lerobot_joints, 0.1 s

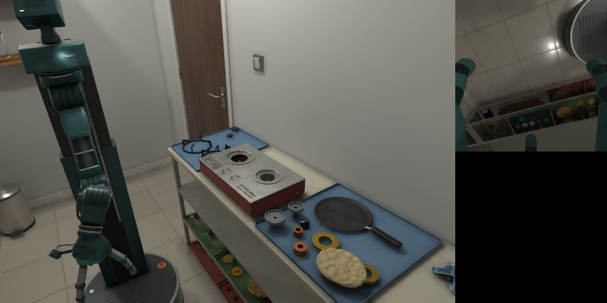R joints -4 26 95 -27 -90 -143, 557 -18 88, 0 0 -100, -75 66 0, 148, tips 0 -86 152, 74 43 152, -74 43 151. Torso joints 710. Base. Camera 1289 101 789, -82 34 -46, 41 91 -7
{"j1.pos": -3.9, "j2.pos": 26.2, "j3.pos": 94.9, "j4.pos": -27.1, "j5.pos": -90.4, "j6.pos": -142.7, "grip.pos": 100, "thumb_x.pos": 0.0, "thumb_y.pos": -86.1, "thumb_z.pos": 151.8, "index_x.pos": 74.3, "index_y.pos": 42.9, "index_z.pos": 152.1, "middle_x.pos": -74.3, "middle_y.pos": 42.9, "middle_z.pos": 151.4, "t1.pos": 710.4, "forward.pos": 0.0, "left.pos": 0.0, "turn_left.pos": 0.0}

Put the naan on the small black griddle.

{"j1.pos": -4.0, "j2.pos": 26.6, "j3.pos": 93.9, "j4.pos": -27.2, "j5.pos": -89.9, "j6.pos": -142.5, "grip.pos": 100, "thumb_x.pos": 0.0, "thumb_y.pos": -86.1, "thumb_z.pos": 151.9, "index_x.pos": 74.4, "index_y.pos": 42.6, "index_z.pos": 152.2, "middle_x.pos": -74.1, "middle_y.pos": 43.3, "middle_z.pos": 151.4, "t1.pos": 710.4, "forward.pos": 5.6, "left.pos": 0.0, "turn_left.pos": 0.0}
